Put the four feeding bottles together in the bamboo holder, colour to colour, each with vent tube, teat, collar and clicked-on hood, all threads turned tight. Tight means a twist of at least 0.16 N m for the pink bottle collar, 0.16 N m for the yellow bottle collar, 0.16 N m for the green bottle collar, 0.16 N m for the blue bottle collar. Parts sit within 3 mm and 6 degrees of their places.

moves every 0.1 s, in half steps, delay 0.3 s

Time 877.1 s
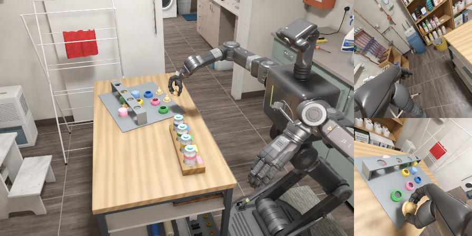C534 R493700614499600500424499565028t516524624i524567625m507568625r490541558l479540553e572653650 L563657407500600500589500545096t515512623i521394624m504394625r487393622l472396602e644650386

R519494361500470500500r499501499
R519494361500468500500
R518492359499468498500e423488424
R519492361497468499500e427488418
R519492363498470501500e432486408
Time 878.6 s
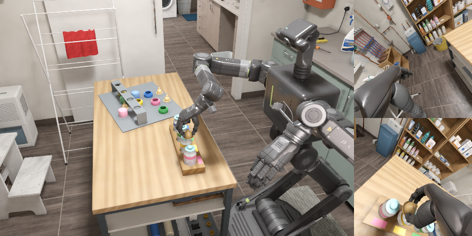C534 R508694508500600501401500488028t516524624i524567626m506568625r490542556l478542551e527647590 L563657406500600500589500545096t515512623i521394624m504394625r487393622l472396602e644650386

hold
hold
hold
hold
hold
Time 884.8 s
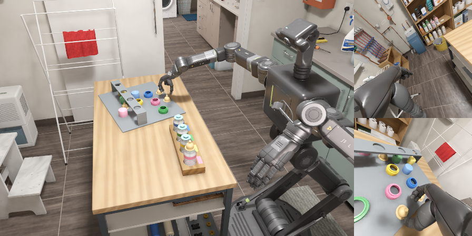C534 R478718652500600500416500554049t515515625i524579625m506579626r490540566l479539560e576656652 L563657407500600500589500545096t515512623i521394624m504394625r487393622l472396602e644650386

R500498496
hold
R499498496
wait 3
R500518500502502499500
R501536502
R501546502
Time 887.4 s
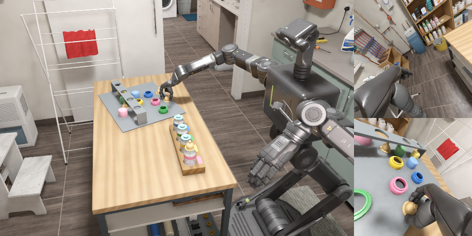C534 R478730651500600500417500555034t515522625i524571625m506571626r490540566l479539560e574658650 L563657407500600500589500545096t515512623i521394624m504394625r487393622l472396602e644650386

Rt500506498i499499499m500498498r500500499
R500500500499500498500t501511497i499497499m500496498r500500497l500500497
Rt501513497i499495499m500494498
R500482500500498500500r500500497l501500497
R500454500500494500500r500500497l501501498
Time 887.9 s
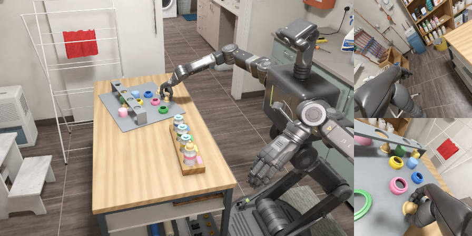C534 R478730651500600500417500555029t515524624i524568625m506568625r490540566l479539560e574658650 L563657407500600500589500545096t515512623i521394624m504394625r487393622l472396602e644650386

R500420494500488500500i500494499l501501498
R503390480500480500500r500500497l500500498
R510388452500472500500t500511498r500500497l500500498
R519412412500468500500
R524444380500468500500r500501497l500501498
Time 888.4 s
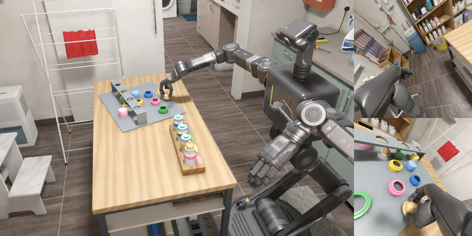C534 R478722651500600500414500552027t515525624i523568625m506568625r490540562l479540555e576657651 L563657407500600500589500545096t515512623i521394624m504394625r487393622l472396602e644650386

R525468367500470500500
R525478361500472500500
R527482360499474498500r500501499l500501499
R527482360499474498500
R527482360499474498500e458498484
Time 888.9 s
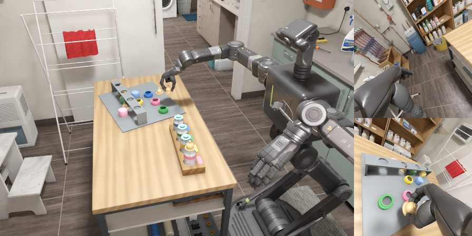C534 R482703633500600501405500531027t515525624i524567625m506568625r490541558l478541553e580654653 L563657407500600500589500545096t515512623i521394624m504394625r487393622l472396602e644650386

R528482362500472500500t501512497r499501499l500500499e451494478
R528480362500472500500
R528482362497472499500
R528482362497474499500
R528482362499474498500
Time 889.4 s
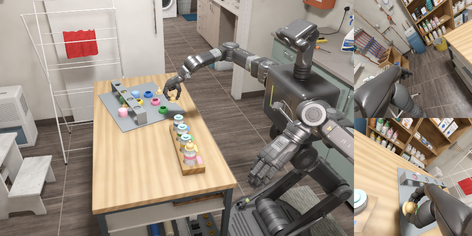C534 R490698595499600501400499506027t515525624i524567625m506568625r490542557l478542551e571654649 L563657407500600500589500545096t515512623i521394624m504394625r487393622l472396602e644650386

R528480362500472500500
R527480360500472500500
R528480362498472501500e423490420
R526484364497474499500e429484411
R527488366497472499500e435488405
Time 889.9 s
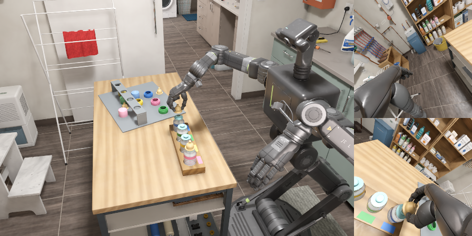C534 R497694560500600501402500483027t515525624i524567626m506568625r489542556l478542551e553654637 L563657407500600500589500545096t515512623i521394624m504394625r487393622l472396602e644650386

R525496388500476500500
R517514425500480500500
R511518460498486501500
R505514483t502511497r500501500
R502506495498496501500
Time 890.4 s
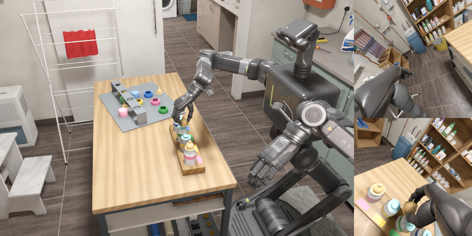C534 R504691527500600500408500460027t515525624i524567626m506568625r489542556l478542551e536652615 L563657407500600500589500545096t515512623i521394624m504394625r487393622l472396602e645649386

hold
hold
hold
hold
hold
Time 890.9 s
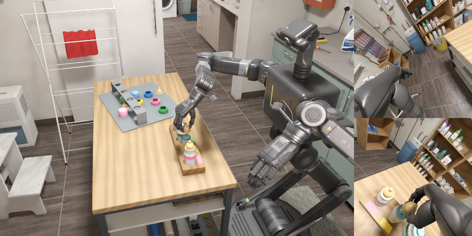C534 R505694521500600500411500454027t516525624i524567626m506568625r490543556l478542551e534653611 L563657407500600500589500545096t515512623i521394624m504394625r487393622l472396602e644649386

hold
hold
R500498506
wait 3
R504514505496500500500
R505530507493500498500
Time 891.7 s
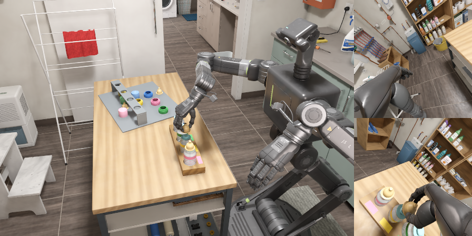C534 R505694521500600500411500454027t516525624i524567626m506568625r490543556l478542551e534653612 L563657407500600500589500545096t515512623i521394624m504394625r487393622l472396602e645649386

R505538507494500500500
R501532504
R501528502
R500522500t500511498i499494498
R501514502
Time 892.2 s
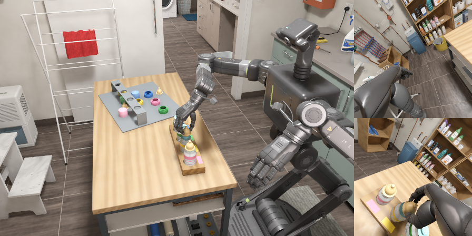C534 R506699522500600496411498454027t516525624i524567626m506568625r490543556l478542551e535656614 L563657407500600500589500545096t515512623i521394624m504394625r487393622l472396602e645649386

hold
hold
hold
Rt500506499i499497499m500497499
R499496503t501500500i500500501m500499500
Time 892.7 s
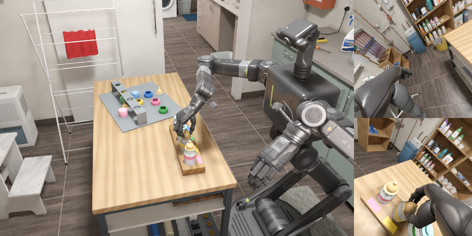C534 R506703522500600496411498454027t515525624i524567625m506568625r490543556l478542551e536659614 L563657407500600500589500545096t515512623i521394624m504394625r487393622l472396602e645649386

Rt500499500i500501500m500501500
R499490503500502500500t500498500i500502500m500502500
R501468502500504500500t500498500m500503500
R499446509500506500500t500498500i500503500m500503500
R488448549500514500500t500492500i500509500m500508500r500498503l501499503
R476470596500524500500i500509500m500508500r500497504l500499503
R467494630500528500500m500506500r500498507l501498506
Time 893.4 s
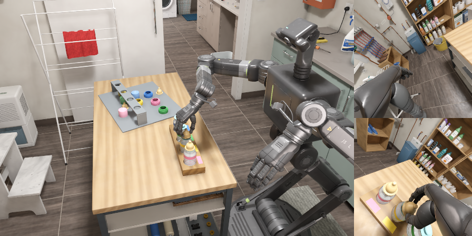C534 R506701522500600496411498455032t515522624i524569625m506570625r490543556l478542551e535658614 L563657407500600500589500545096t515512623i521394624m504394625r487393622l472396602e645649386

R466512638501528497500
R464520639501526497500r500500504l500500503
R463522637502526499500l500500502
R465522637503526501500r500500502
R465522637502526499500r500500502
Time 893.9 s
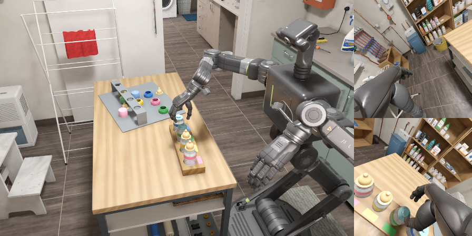C534 R501695541499600496405498470048t515515624i524578625m506579625r490540562l478540555e545655629 L563657407500600500589500545096t515512623i521394624m504394625r487393622l472396602e644649386

R465520637500526500500l501500501
R464522639500526500500
R464522639502526499500l501500501
R463522637502526499500
R463522635502524499500
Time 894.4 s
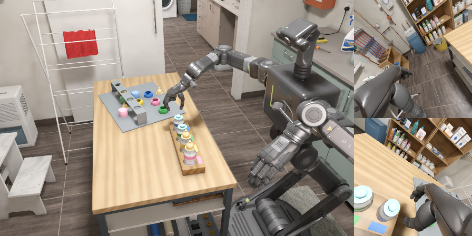C534 R491701578499600497400499494049t515514624i524579625m506579625r490540566l478539558e563656645 L563657407500600500589500545096t515512623i521394624m504394625r487393622l472396602e645649386

R463522635503524501500
R463522637503526501500
R465520635502526499500
R465522635500526500500
R463522635500526500500
